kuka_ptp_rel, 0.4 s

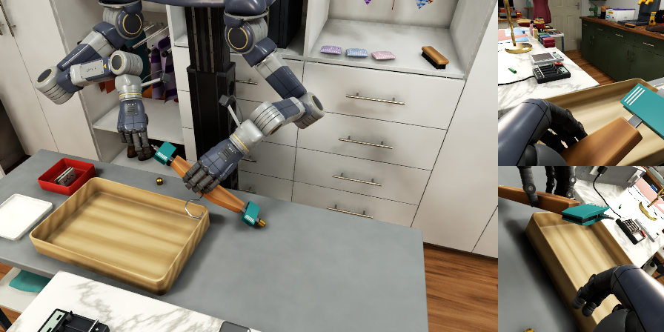R joints 27 61 -83 119 36 -86 54, 401 6 136, -1 3 -100, 89 46 1, 37, tips 15 22 125, 24 74 126, 6 73 125, -10 40 66, -21 39 59. L joints 80 44 -75 103 79 -62 8, 484 200 143, 2 -63 -77, -98 15 -14, 40, tips 16 -19 124, 22 -73 125, 5 -74 125, -12 -73 122, -28 -69 109. Torso joints 625. Base. Camera 1142 561 743, -75 -24 -61, -31 95 0

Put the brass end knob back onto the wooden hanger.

R: PTP_REL {A1 -0.28, A2 -6.92, A3 -10.95, A4 -5.49, A5 -11.44, A6 7.91, A7 1.39}
R: GRIP(25.9)
R: SET_thumb({thumb_x 0.0, thumb_y 3.6, thumb_z -0.2})
R: SET_index({index_x 0.0, index_y -1.9, index_z 0.0})
R: SET_middle({middle_x 0.0, middle_y -3.9, middle_z -0.2})
R: SET_ring({ring_x 0.0, ring_y 0.0, ring_z 1.0})
R: SET_little({little_x 0.8, little_y -0.1, little_z 0.2})
L: PTP_REL {A1 0.01, A2 -0.01, A3 -0.02, A4 0.06, A5 -0.06, A6 0.01, A7 0.05}
L: GRIP(25.4)
